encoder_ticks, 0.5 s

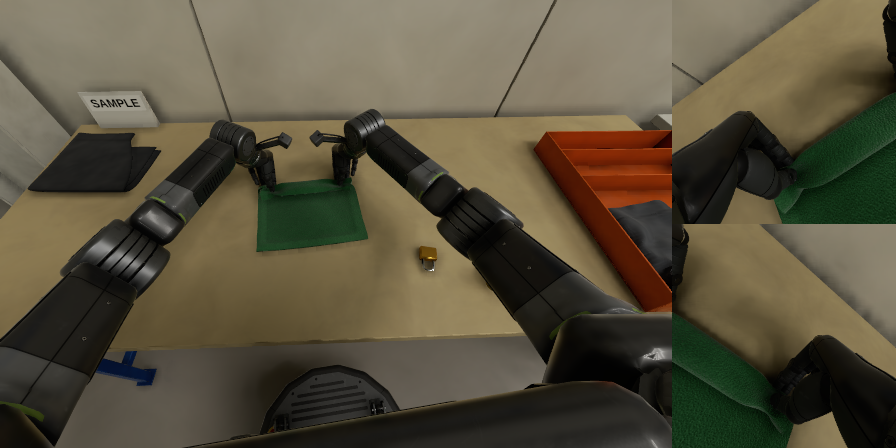R joints 61 12 -51 51 41 -64 27, 650 -100 22, -16 11 -98, 98 9 -15, 2, tips 14 30 124, 19 46 124, 4 48 126, -13 47 122, -28 49 109. L joints 63 11 -55 50 43 -63 29, 651 88 22, -16 -11 -98, -99 8 15, 2, tips 14 -31 124, 17 -47 124, 3 -49 126, -12 -47 122, -28 -49 109. Torso joints 304. Base. Head -8 52. Camera 81 -11 585, 58 -9 -81, -14 -99 0
2743,2180,1465,2629,2518,1323,2353,2,14,30,124,19,46,124,4,48,126,-13,47,122,-28,49,109,2761,2170,1425,2614,2534,1332,2383,2,14,-31,124,17,-47,124,3,-49,126,-12,-47,122,-28,-49,109,304,0,0,2048,1957,2641

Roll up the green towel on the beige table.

2667,2265,1455,2858,2384,1359,2483,0,17,53,116,19,36,120,5,41,122,-13,47,122,-28,49,109,2689,2261,1410,2850,2392,1362,2518,0,17,-54,117,19,-36,119,4,-41,122,-12,-47,122,-28,-49,109,304,0,0,2048,1957,2641
